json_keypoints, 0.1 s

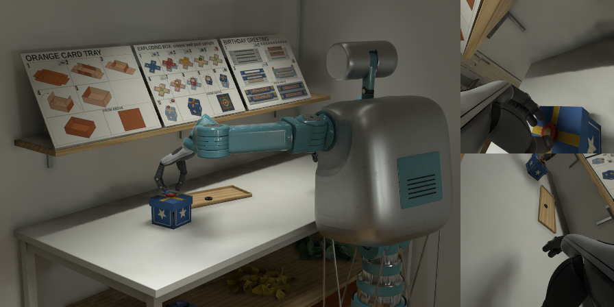R 416 -165 124, 13 -12 -98, 43 90 -5, 96, tips 15 -27 114, 21 121 115, 4 121 115. L 430 515 119, -4 7 -100, -36 -93 -5, 26, tips 15 -27 123, 21 -67 124, 4 -69 124. Base. Camera -1413 1514 740, 81 -54 -24, -55 -83 1
{"right": {"points": [399.6, -150.1, 241.7, 390.9, -217.1, 126.8, 440.7, -112.5, 120.6], "thumb": [14.8, -27.4, 114.3], "index": [20.8, 121.1, 114.6], "middle": [3.8, 121.4, 115.5]}, "left": {"points": [435.0, 506.3, 238.9, 421.7, 493.4, 118.2, 438.1, 536.1, 120.5], "thumb": [14.8, -27.3, 123.3], "index": [21.1, -67.4, 124.2], "middle": [3.9, -68.7, 124.1]}, "base": [0.0, 0.0, 0.000]}

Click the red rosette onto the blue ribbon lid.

{"right": {"points": [399.3, -150.2, 241.7, 390.7, -217.2, 126.8, 440.4, -112.5, 120.7], "thumb": [14.2, -28.0, 114.0], "index": [20.7, 121.2, 114.5], "middle": [3.8, 121.6, 115.7]}, "left": {"points": [417.2, 519.3, 266.9, 401.0, 498.7, 145.8, 423.2, 556.7, 148.9], "thumb": [14.8, -18.1, 124.2], "index": [21.1, -75.0, 125.3], "middle": [3.9, -75.3, 125.1]}, "base": [0.0, -0.1, 0.000]}
